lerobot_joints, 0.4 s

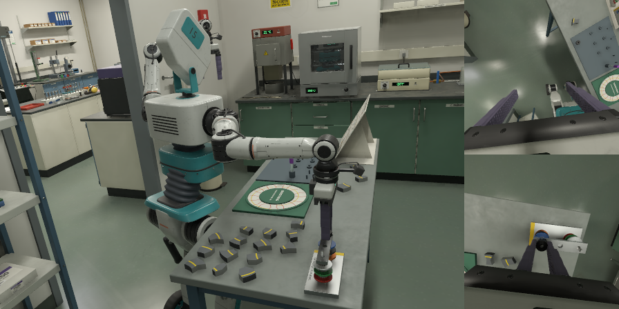R joints 89 140 -87 71 -90 93 -1, -83 -740 931, 0 1 -100, -93 -38 0, 28. L joints 157 24 -137 67 -35 107 -154, 437 243 1277, 0 0 -100, 0 -100 0, 128. Torso joints 347. Base. Camera -918 -1236 1519, 66 67 -32, 69 -72 -10
{"right_j1.pos": 88.7, "right_j2.pos": 139.7, "right_j3.pos": -87.0, "right_j4.pos": 71.1, "right_j5.pos": -89.6, "right_j6.pos": 93.1, "right_j7.pos": -0.6, "right_grip.pos": 22, "left_j1.pos": 156.6, "left_j2.pos": 23.8, "left_j3.pos": -137.1, "left_j4.pos": 66.6, "left_j5.pos": -34.6, "left_j6.pos": 107.3, "left_j7.pos": -154.5, "left_grip.pos": 100, "t1.pos": 346.6, "forward.pos": 0.0, "left.pos": 0.0, "turn_left.pos": 0.0}

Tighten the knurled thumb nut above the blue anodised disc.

{"right_j1.pos": 88.9, "right_j2.pos": 139.3, "right_j3.pos": -86.7, "right_j4.pos": 71.1, "right_j5.pos": -90.1, "right_j6.pos": 93.3, "right_j7.pos": 18.3, "right_grip.pos": 14, "left_j1.pos": 156.5, "left_j2.pos": 23.7, "left_j3.pos": -137.1, "left_j4.pos": 66.5, "left_j5.pos": -34.6, "left_j6.pos": 107.3, "left_j7.pos": -154.5, "left_grip.pos": 100, "t1.pos": 346.3, "forward.pos": 0.0, "left.pos": 0.0, "turn_left.pos": 0.0}
